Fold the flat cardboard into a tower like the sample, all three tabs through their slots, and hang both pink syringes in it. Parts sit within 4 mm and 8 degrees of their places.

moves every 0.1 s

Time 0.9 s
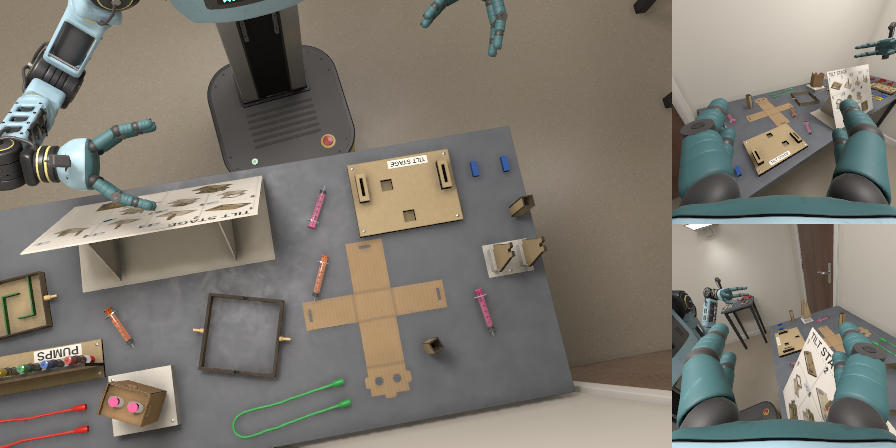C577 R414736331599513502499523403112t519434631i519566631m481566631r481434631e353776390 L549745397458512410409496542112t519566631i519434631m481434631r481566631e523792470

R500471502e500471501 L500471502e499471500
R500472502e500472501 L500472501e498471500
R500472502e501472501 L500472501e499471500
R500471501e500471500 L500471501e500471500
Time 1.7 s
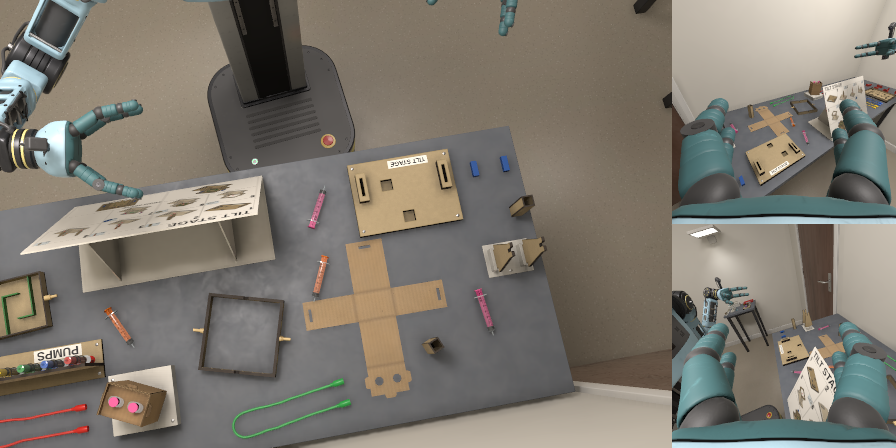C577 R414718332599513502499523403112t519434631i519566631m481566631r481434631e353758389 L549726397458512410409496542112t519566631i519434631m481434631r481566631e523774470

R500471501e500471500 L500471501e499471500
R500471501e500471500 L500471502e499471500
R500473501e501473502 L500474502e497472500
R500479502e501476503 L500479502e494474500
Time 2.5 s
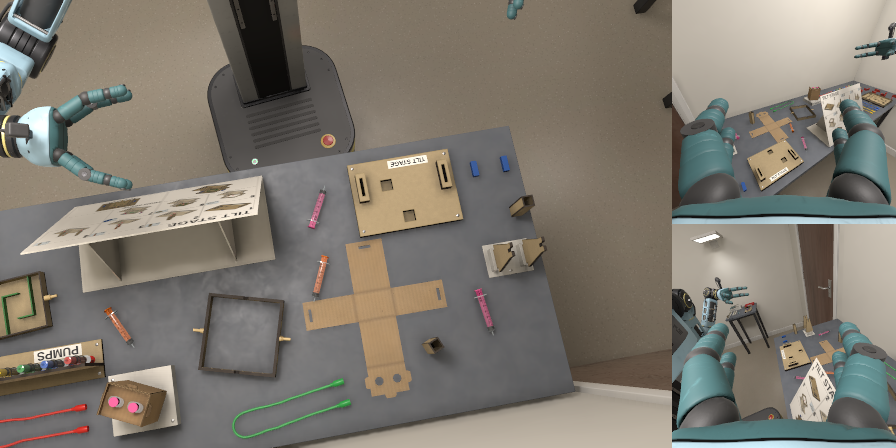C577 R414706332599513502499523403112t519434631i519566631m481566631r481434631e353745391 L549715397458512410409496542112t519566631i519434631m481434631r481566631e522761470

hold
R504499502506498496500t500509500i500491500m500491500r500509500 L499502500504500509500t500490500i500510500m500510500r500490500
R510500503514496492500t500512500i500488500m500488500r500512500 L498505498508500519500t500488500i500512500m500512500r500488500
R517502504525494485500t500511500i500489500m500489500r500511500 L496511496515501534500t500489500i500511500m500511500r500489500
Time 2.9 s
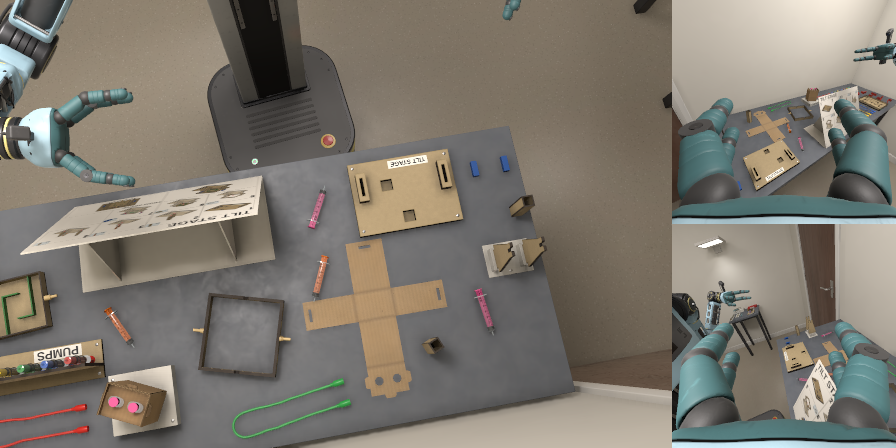C577 R415706332599510505502528404101t519442632i519559632m481559632r481441632e354746390 L548715397457512410410488541101t519558631i519441632m481441632r481559632e522761470

R524503505533491480500t500511499i500490499m500490499r500510499 L495514493520501546500t500489500i500511500m500511500r500489500
R528504505539490477500t500511500i500489500m500489500r500511500 L494517492524501554500t500489500i500511500m500511500r500489500
R531504506542488477500t500511500i500489500m500489500r500511500 L493518491527501558500t500489500i500511500m500511500r500489500
R531505506544486478500t500512500i500489500m500489500r500512500 L493519491528501559500t500489500i500511500m500511500r500489500
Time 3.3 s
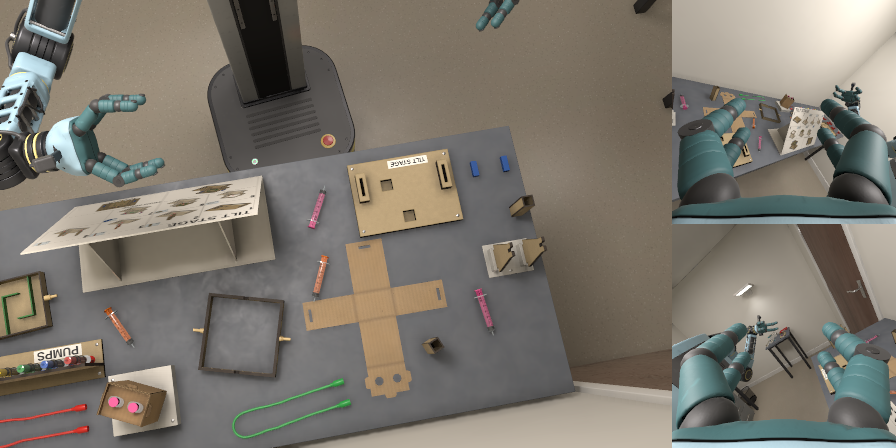C577 R423707333598484513520559422075t519455631i519546631m481546631r481454631e360752392 L547720394451508413431436534075t519545631i519454631m481454631r481546631e520759475

R532506506544485478500t500512500i500489500m500489500r500511500 L493519491528501559500t500489500i500511500m500511500r500489500
R532507507544484479500t500512500i500489500m500489500r500511500 L492519491528501559500t500489500i500511500m500511500r500489500
R533508507544484480500t500505500i500489500m500489500r500511500 L492519491528502559500t500488500i500511500m500511500r500489500
R533508507544483481500t500505500i500495500m500495500r500505500 L492519491528502559500t500488500i500512500m500512500r500488500
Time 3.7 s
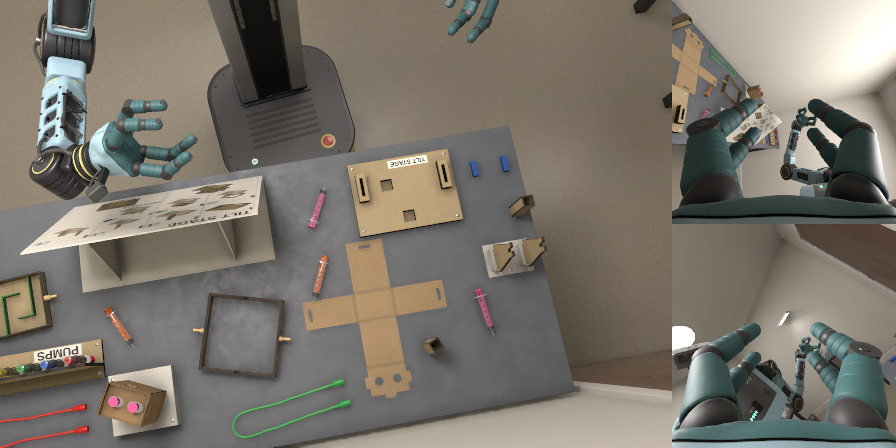C577 R433708335588456515546580462049t519469631i519534631m481534631r481466631e369758397 L544726391447500415485401509049t519531632i519466632m481466632r481534632e518757480

R533508507544482482500i500495500m500495500r500505500 L492519491528502559500t500494500i500512500m500512500r500488500
R534509508544481483500t500504499i500495499m500495499r500505499 L492519490528502558500t500494499i500506499m500506499r500494499
R534510508544480484500t500510498i500485497m500485497r500515497 L491519490527503559500i500506499m500506499r500494499
R535511509545480485500t500503499i500495499m500495499r500505499 L491520490527503559500t500493499i500508498m500508498r500492498
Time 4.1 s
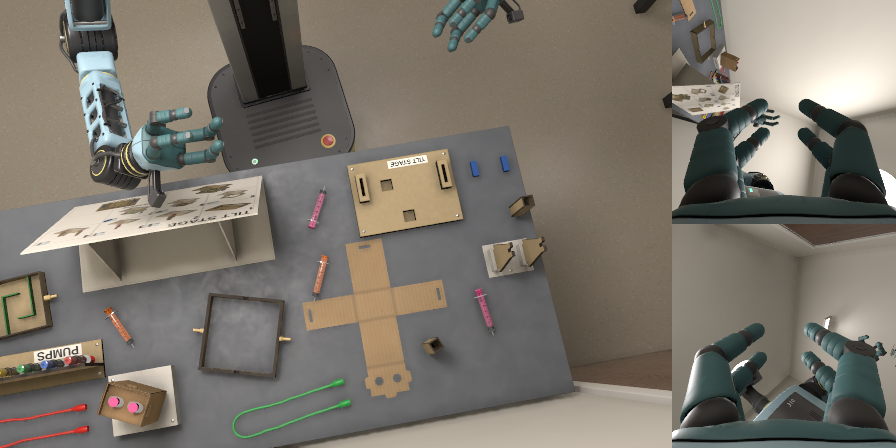C577 R443710337576435505564576512036t519474630i519526631m481526631r481474631e376762404 L542732387447491416547414480030t519522631i519476631m481476631r481524631e516755484

R536513509545480486500t500498500i500502500m500502500r500498500 L491519490526504560500t500499500i500503500m500503500r500497500
R537515509546480487500t500495501r500494501 L491520490526504560500t500494499i500509498m500509498r500491498
R539517509546481489500i500504501m500504501 L490520491525504560500t500502501i500499501m500499501r500501501
R541520510546483492500 L490520491524504560500
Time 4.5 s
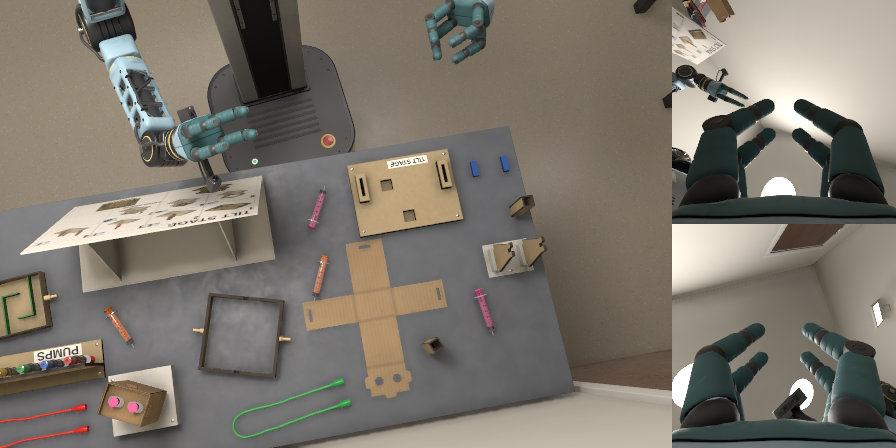C577 R455715339566427485566548558039t519472631i519527631m481527631r481473631e382764413 L539738384453481414586467460019t519518630i519483630m481483630r481517630e514753488

R542523510545485497500 L490520490523504560500
R542527510542489504500 L490520490522504561500t500501500
R541530509537492511500 L489520490521504561500
R537532508527497519500 L489520489520503562500
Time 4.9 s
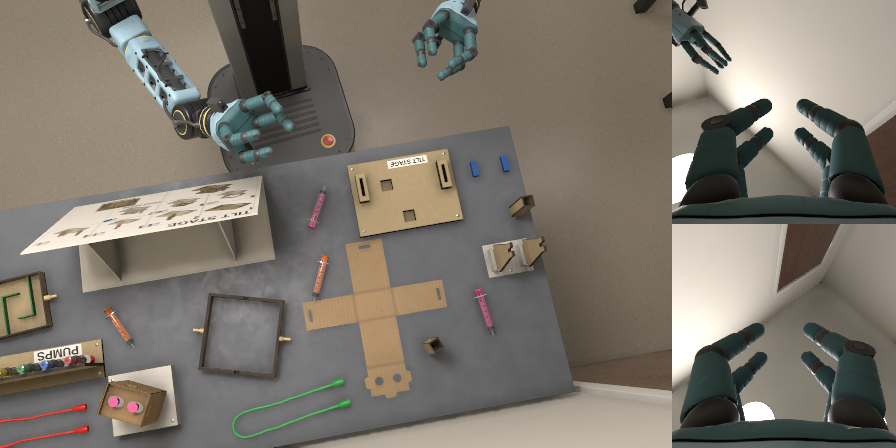C577 R469723341570439463556515581040t519472631i519528631m481528631r481472631e382764420 L537744380464474411583535456025t519521631i519480631m481480631r481520631e511750491

R531531507517501526500 L488520489519503562500
R524529505507503531500 L488520489518503563500
R518527504498505533500 L488521489517502563500
R512524502492505533500 L488521489516501563500
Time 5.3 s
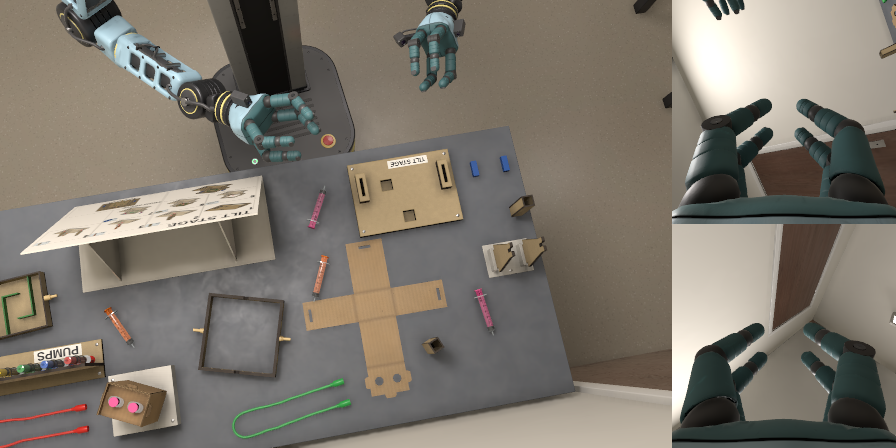C577 R478732343583467455553519583040t519472631i519528631m481528631r481472631e372762413 L534750377480472406538586466025t519521631i519480631m481480631r481521631e509748494

R509521500489504531500 L488521489515500563500
R506518499488502529500 L488520489515500564500
R503516499488501526500 L488520489514499564500
R501514499488500524500 L488520489515498564500
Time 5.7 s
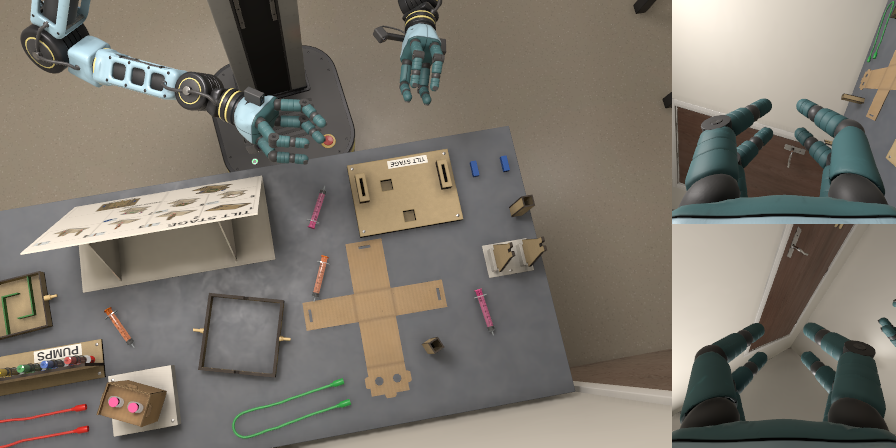C577 R481739343588488455546544577040t519472631i519528631m481528631r481472631e362754395 L531756373497479402474595481025t519521631i519480631m481479631r481521631e508746496

R501513499488500522500 L488520489515497563500
R501512499489499521500 L488520490517496562500
R501512499489499521500 L488520490518496562500
R502511500489498521500 L488520489521496560500
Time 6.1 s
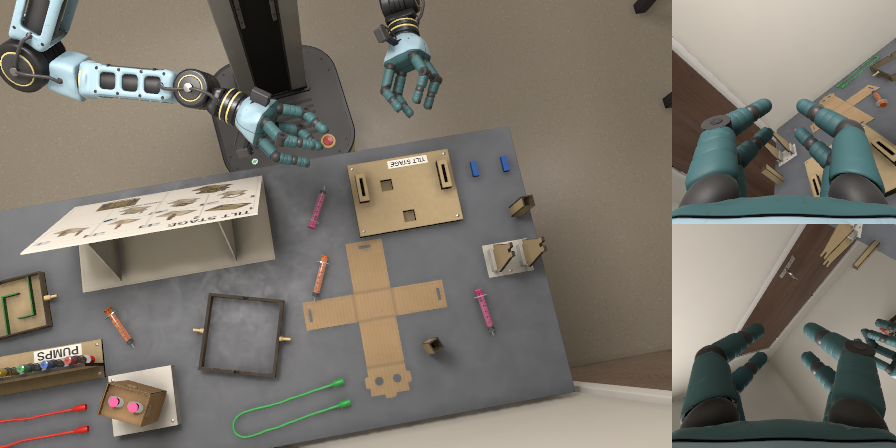C577 R482743342589503455533563571040t519472631i519528631m481528631r481472631e358744382 L528763369509498400420559492025t519521631i519480631m481479631r481521631e510745497

R502509500488497521500 L488520489524497557500
R503507501488495520500 L489520489528498551500
R503506501487493519500 L490519489532501544500e557506479
R503505502487492519500 L491518490535505535500e569505469
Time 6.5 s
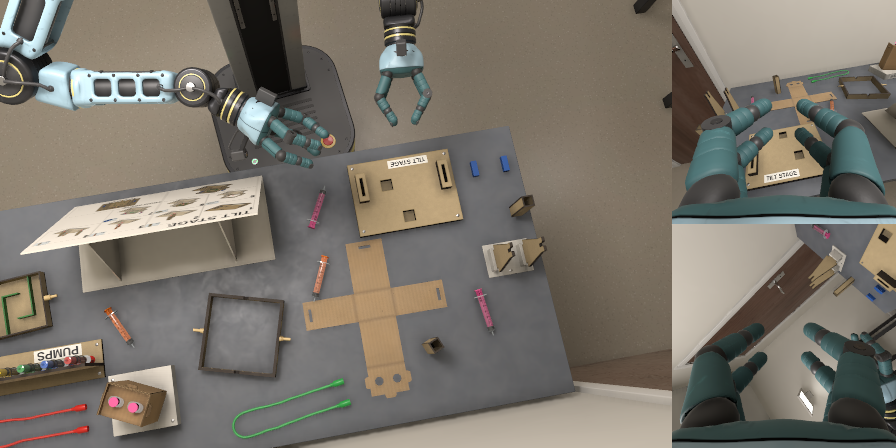C577 R483746342589516458516577562040t519472631i519528631m481528631r481472631e358735372 L524770365504529404400506498025t519521631i519480631m481479631r481521631e521747494

R504504502487492519500 L493516491536509526500e577501459
R504503502487492519500 L495514492534513518500e577495452
R504503502487492519500 L497511493532516512500e573489448
R503503502487491519500 L498508494529518509500
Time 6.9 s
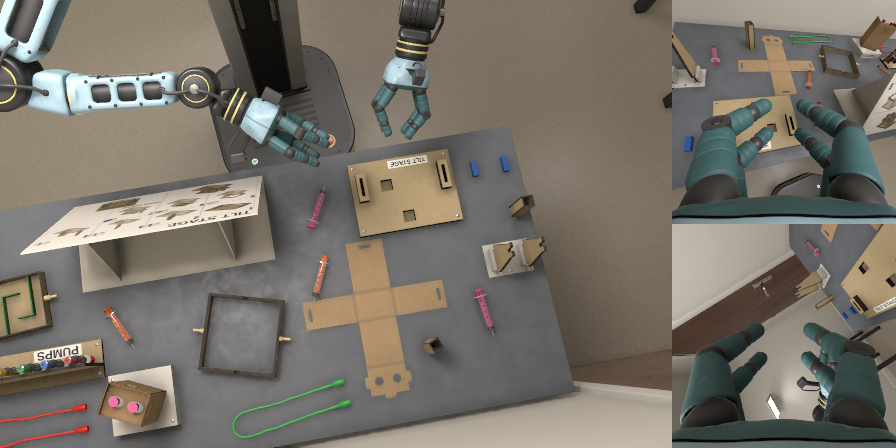C577 R484748343588528462495586551040t519472631i519528631m481528631r481472631e359726364 L521776362482560422402480507025t519521631i519479631m481479631r481521631e544747481

R503503503488491519500 L499505494526519507500
R502503503489492516500 L500503495521517506500
R501502502491494513500 L500502496516515504500
R501501502 L500500498510510503500
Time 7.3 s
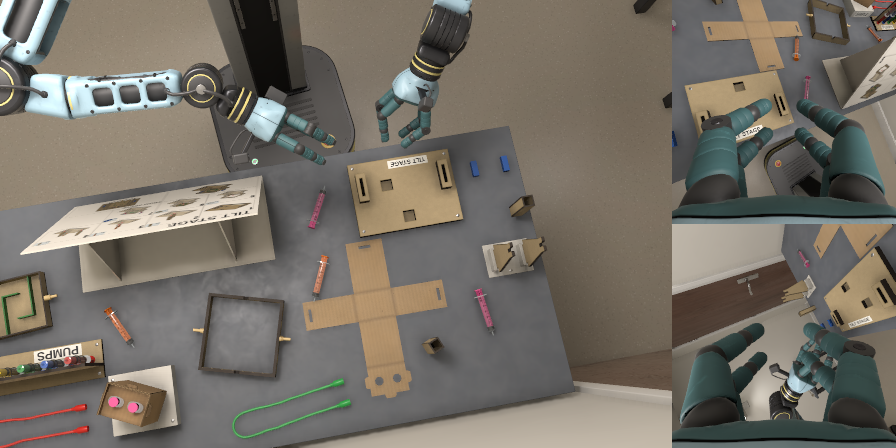C577 R485749343585539465475589539040t519472631i519528631m481528631r481472631e362718359 L521778360465575443406470518025t519521631i519479631m481479631r481521631e557743466

R500500502497498505500
hold
hold
hold
